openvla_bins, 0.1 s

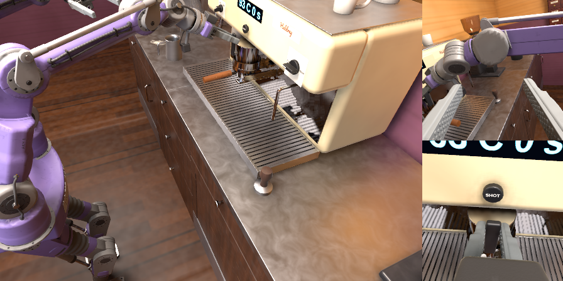R 74 -337 966, 79 11 61, 39 67 -63, 18. L -316 -395 866, 76 51 -42, -65 61 -44, 80. Camera 744, 1 -73 -69

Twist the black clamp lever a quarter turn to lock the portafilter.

128 128 128 126 129 126 1 128 128 128 128 128 128 255
